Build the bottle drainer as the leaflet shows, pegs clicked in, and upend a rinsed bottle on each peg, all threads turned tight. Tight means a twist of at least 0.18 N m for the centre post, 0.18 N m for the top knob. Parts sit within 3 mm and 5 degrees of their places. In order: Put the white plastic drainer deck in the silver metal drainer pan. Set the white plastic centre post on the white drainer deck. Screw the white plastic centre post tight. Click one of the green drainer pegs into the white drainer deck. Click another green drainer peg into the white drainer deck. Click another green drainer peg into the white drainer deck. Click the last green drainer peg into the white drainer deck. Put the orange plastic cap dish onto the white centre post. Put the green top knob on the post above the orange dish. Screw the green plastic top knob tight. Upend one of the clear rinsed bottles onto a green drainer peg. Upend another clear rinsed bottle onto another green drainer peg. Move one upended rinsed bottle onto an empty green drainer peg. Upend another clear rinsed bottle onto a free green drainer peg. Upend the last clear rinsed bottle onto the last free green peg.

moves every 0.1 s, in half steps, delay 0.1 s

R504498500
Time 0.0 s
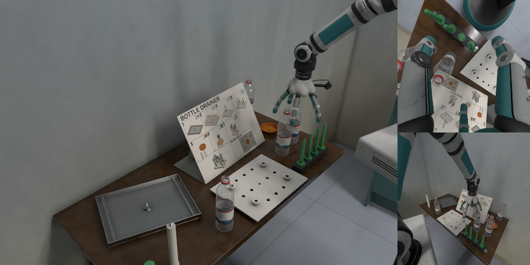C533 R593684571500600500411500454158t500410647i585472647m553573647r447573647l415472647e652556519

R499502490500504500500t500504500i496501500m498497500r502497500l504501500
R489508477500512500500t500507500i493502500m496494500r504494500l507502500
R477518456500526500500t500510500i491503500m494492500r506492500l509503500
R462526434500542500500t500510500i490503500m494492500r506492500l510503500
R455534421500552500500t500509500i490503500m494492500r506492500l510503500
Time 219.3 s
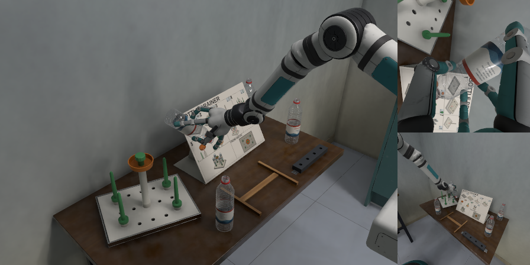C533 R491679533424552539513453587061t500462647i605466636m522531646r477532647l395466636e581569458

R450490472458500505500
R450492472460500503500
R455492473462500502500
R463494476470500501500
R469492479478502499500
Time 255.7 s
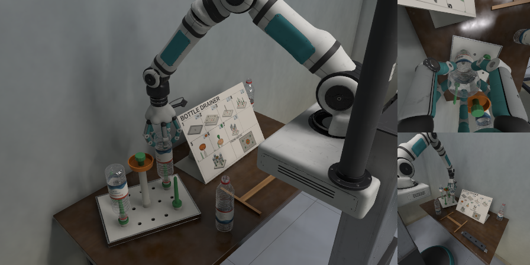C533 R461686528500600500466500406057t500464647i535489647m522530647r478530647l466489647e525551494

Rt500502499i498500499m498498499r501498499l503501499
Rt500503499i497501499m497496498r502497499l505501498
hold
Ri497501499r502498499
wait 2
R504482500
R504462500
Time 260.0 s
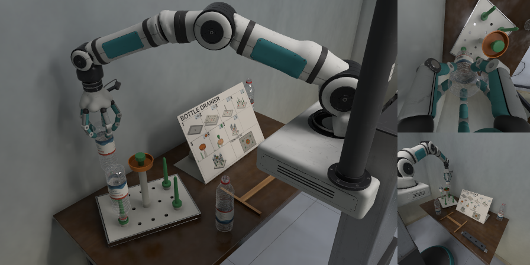C533 R414661509501600501502501400055t500465647i533490647m521530647r479528647l467489647e509570482

R504500500
R504510500
R504522500
R504540500
R504554500
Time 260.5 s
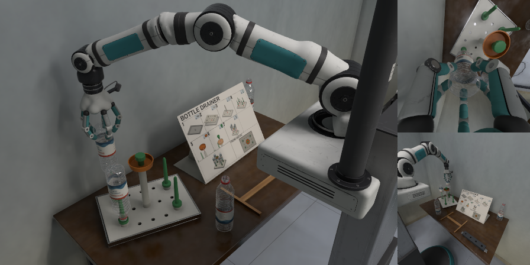C533 R414664509501600501502501400055t500465647i533490647m521530647r479528647l467489647e508571482

R504562500
R504560500i496500499m498496499r502498499
R504552500
R504540502
R504528502
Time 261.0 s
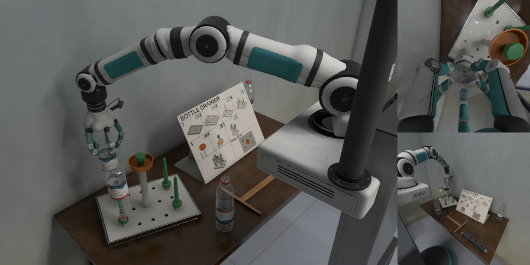C533 R414680509502600501502501400055t500465647i533489647m522530647r479528646l467489647e505579483

R504520500t500502499i498501499m499497499r501499500l503501499
R504508500t500501500i499500500m499499500l501500500
Rt500499500i501500500m500501500r500501500l499500500
R504498500m500501500r499501500
Rt500499500i501500500m501501500
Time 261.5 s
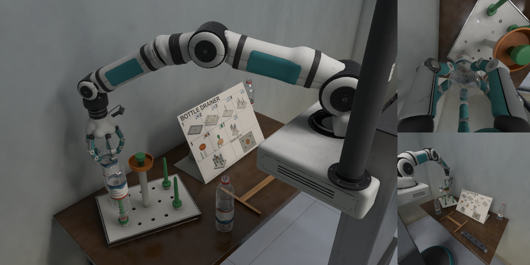C533 R414685509501600501502501400057t500464647i534489647m522531647r479529647l466489647e504582483

Rt500499500i501499500m501501500r499501500l499499500
Rt500497500i503499500m502502500r498503500l497499500
Rt500493500i506498500m504505500r496505500l493497500
Rt500491500i509497500m505507500r494508500l491497500
Rt500492500l492497500
hold
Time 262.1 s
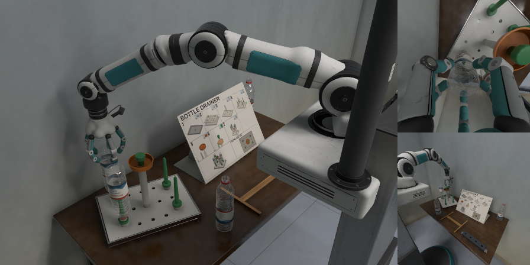C533 R414685509501600501502501400072t500456647i541486647m527536647r474535647l459486647e504582483

hold
hold
hold
R504482500
R504466500
R504446500
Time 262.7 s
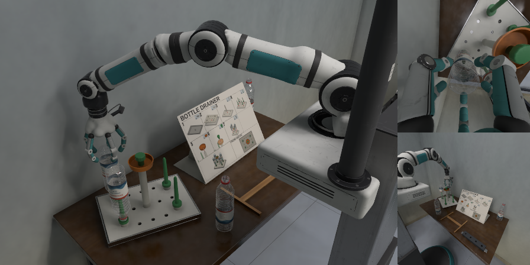C533 R414683509501600501502501400078t500453647i544485647m528538647r472538647l455485647e505581483

R504434502
R504440502
R504458500
R504478500
hold
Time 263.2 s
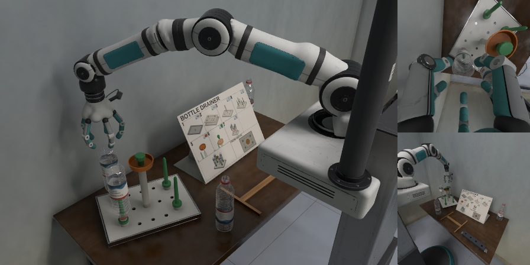C533 R414670509501600501502501400078t500453647i544485647m528538647r472538647l455485647e507574483

hold
Ri501500500
Rt500494501i510497502m503505501r496505501l490497501
Rt500480503i529491502m511516503r488516503l473491502
Rt500469502i547485496m517523502r483524502l448483492
Rt500465498i554482484m521529498r479529498l442481481
Ri541487481r485521497l463488485
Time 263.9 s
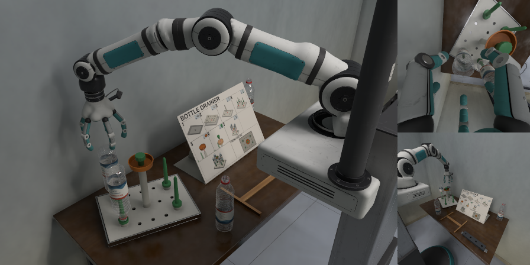C533 R414670509501600501502501400112t500435650i570477650m537552650r462552650l430477649e507573483

Rt500487497l482494488
Ri510497492l492498493
Ri505498495l496499496
Rl497499498
R506498501t500505500m499499500r501499500l496499496
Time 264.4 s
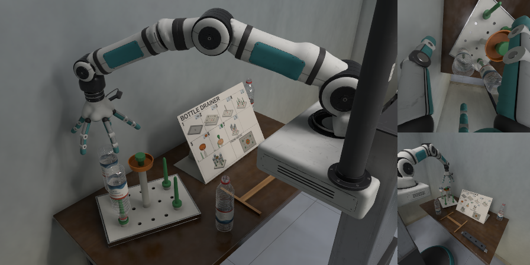C533 R414670509501600501502501400158t500410646i612464630m552572647r447572647l391465633e507573483

R519502506498502498500t500509500m497496500r503496500
R532506512498506496500t500511500i503499497m495493500r505494500l497499497
R537508524500508500500t500511500m494492500r506492500
R538506534503510508500t500508500m494492500r506492500
R543496537506514519500t500506500m494492500r506491500
